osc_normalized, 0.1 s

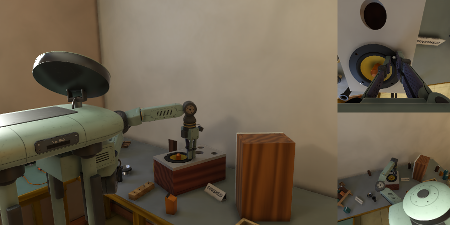R 754 -8 174, 0 0 -100, -21 -98 0, 13. Base. Camera -331 -899 701, 71 67 -21, 69 -73 -3

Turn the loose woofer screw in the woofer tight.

[0.000, -0.007, 0.002, -0.003, 0.000, 0.350, 0.78, 0.000, 0.000, 0.000]
